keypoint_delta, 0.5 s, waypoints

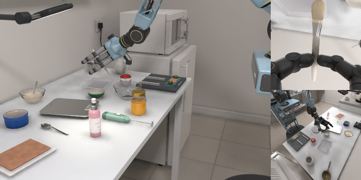R -180 322 1333, -71 55 43, -44 13 -89, 5, tips 0 -16 159, 30 94 176, 0 12 160, -30 95 176. Camera 492, 0 34 94, 100 0 0

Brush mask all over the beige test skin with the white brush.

R609500537519507516521508527t500511493i500500500m500483491r500501500
